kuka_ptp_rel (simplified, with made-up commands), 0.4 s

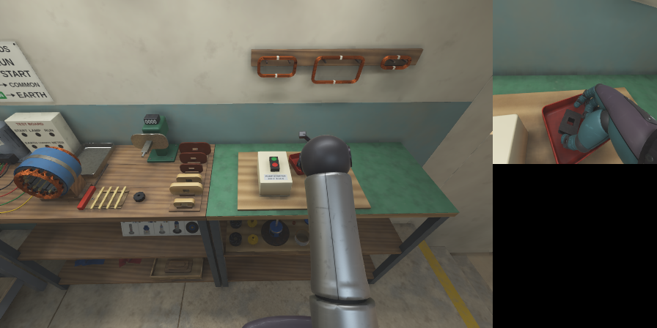R joints -3 61 -23 67 -107 -23 152, 784 -58 49, 18 37 -91, 90 -44 1, 37, tips 15 11 124, 15 83 126, 6 43 74, -10 41 65, -22 39 59. Torso joints 660. Camera 26 158 730, 72 4 -69, 6 -100 0

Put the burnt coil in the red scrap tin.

PTP_REL {A1 1.36, A2 -5.23, A3 -1.09, A4 0.07, A5 -4.06, A6 -7.53, A7 1.16}
GRIP(64.7)
SET_thumb({thumb_x 0.0, thumb_y -19.1, thumb_z 0.0})
SET_index({index_x -0.1, index_y 18.7, index_z -0.3})
SET_ring({ring_x 0.0, ring_y -1.0, ring_z 0.6})
